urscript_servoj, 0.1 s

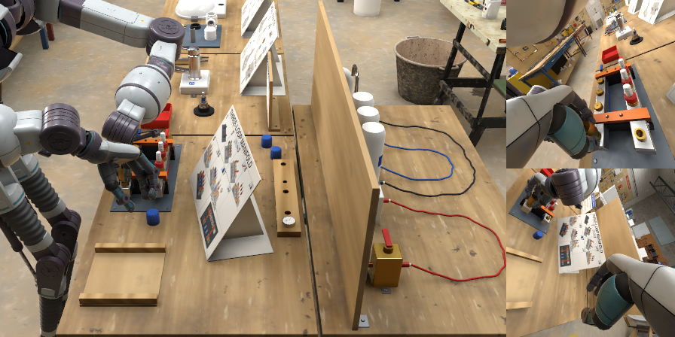R joints 107 108 -95 120 98 -47 -56, 490 -582 336, 37 -30 -88, 57 82 -3, 36, tips 21 30 153, 30 86 155, 5 87 155. L joints 87 -2 -104 100 97 -108 -136, 366 -152 111, 0 0 -100, 44 -90 0, 24, tips 22 -35 153, 30 -80 154, 6 -79 154. Torso joints 543. Base. Camera 731 -1712 1185, 2 83 -56, 100 -2 1
servoj([1.8719, 1.8762, -1.6547, 2.0866, 1.7026, -0.8209, -0.9848]) # right
rq_move(177) # right
set_thumb([0.021, 0.030, 0.153]) # right
set_index([0.030, 0.086, 0.155]) # right
set_middle([0.005, 0.087, 0.155]) # right
servoj([1.5173, -0.0328, -1.8107, 1.7527, 1.6899, -1.8839, -2.3766]) # left
rq_move(204) # left
set_thumb([0.022, -0.035, 0.153]) # left
set_index([0.030, -0.080, 0.154]) # left
set_middle([0.006, -0.079, 0.154]) # left
set_torso([0.543])
set_base([0.000, 0.000, 0.0000])

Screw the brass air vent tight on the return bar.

rq_move(178) # right
set_middle([0.005, 0.086, 0.155]) # right
servoj([1.5145, -0.0296, -1.8050, 1.7501, 1.6973, -1.8810, -2.3592]) # left
rq_move(234) # left
set_thumb([0.022, -0.036, 0.153]) # left
set_index([0.031, -0.079, 0.154]) # left
set_base([0.000, 0.000, 0.0001])
